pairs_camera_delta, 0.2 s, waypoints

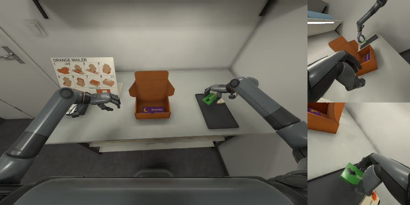R 398 -32 720, 1 62 79, -60 -63 50, 50, tips 17 14 124, 27 80 125, 6 80 124, -16 81 121. L -233 29 608, 32 48 81, -88 47 7, 29, tips 17 -24 123, 26 -70 124, 6 -70 125, -15 -70 121. Base. Head 0 52. Camera 1444, 0 -62 -79

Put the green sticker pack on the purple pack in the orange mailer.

R: position x=-16 y=+3 z=-15 rotation rx=+0.0 ry=+5.5 rz=+7.1 grip=-15 thumb thumb_x=+2 thumb_y=+24 thumb_z=-4 index index_x=-1 index_y=-14 index_z=-2 middle middle_x=+0 middle_y=-8 middle_z=-2 ring ring_x=+0 ring_y=-3 ring_z=+0 | L: position x=+0 y=+0 z=+0 grip=-1 thumb thumb_x=+0 thumb_y=+0 thumb_z=+0 index index_x=+0 index_y=+0 index_z=+0 middle middle_x=+0 middle_y=+0 middle_z=+0 ring ring_x=+0 ring_y=+0 ring_z=+0 | base forward=+0 left=+0 turn_left=+0.0 | head pan=+0.0 tilt=-0.1
